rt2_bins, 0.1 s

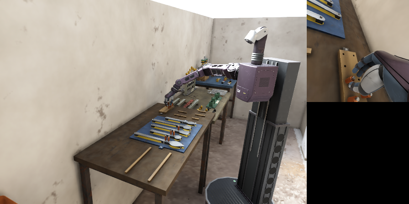R 447 -498 877, 0 0 -100, 98 19 0, 19, tips 12 24 104, 20 55 105, 5 55 105, -9 34 56, -18 33 50. Base. Camera 922 1104 1462, -20 -93 -32, -98 20 1

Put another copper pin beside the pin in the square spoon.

0 128 128 127 128 128 128 194 128 128 128 128 128 128 128 128 128 128 128 128 128 128 128 128 128 128
